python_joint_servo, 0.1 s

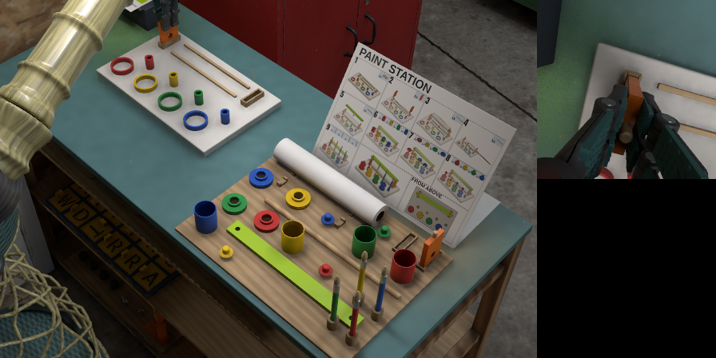R joints 113 -17 40 61 -35 -60 48, 811 280 101, 0 0 -100, 6 -100 0, 11. Torso joints 618. Base. Camera -153 -1259 1407, 44 51 -73, 76 -65 0
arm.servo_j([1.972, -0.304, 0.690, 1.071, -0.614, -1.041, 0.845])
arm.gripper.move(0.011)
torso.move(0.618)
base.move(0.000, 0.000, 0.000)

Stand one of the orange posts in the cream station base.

arm.servo_j([1.970, -0.307, 0.688, 1.070, -0.615, -1.041, 0.846])
arm.gripper.move(0.032)
